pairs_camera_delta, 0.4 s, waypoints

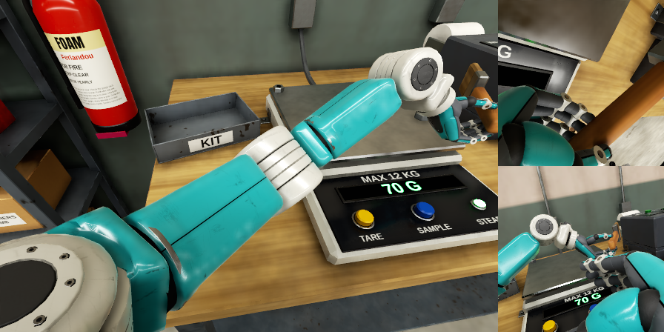R 233 71 138, -73 -16 66, 55 -71 44, 63, tips 10 -8 81, 14 69 82, 3 70 83, -8 70 80, -19 69 68. L 343 -74 340, 99 -6 -11, -12 -70 -71, 17, tips 10 -17 82, 14 -44 83, 3 -44 83, -8 -43 80, -19 -42 72. Head 46 42. Camera 334, 0 -74 -68

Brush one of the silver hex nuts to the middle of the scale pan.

R: position x=+0 y=+0 z=+0 rotation rx=+0.0 ry=+0.0 rz=+0.0 | L: position x=+12 y=+2 z=+4 rotation rx=-7.9 ry=-1.7 rz=-2.6 grip=-15 thumb thumb_x=-1 thumb_y=-18 thumb_z=-6 index index_x=-1 index_y=+11 index_z=-3 middle middle_x=-1 middle_y=+3 middle_z=-1 ring ring_x=+0 ring_y=+2 ring_z=+0 little little_x=+0 little_y=+1 little_z=+0
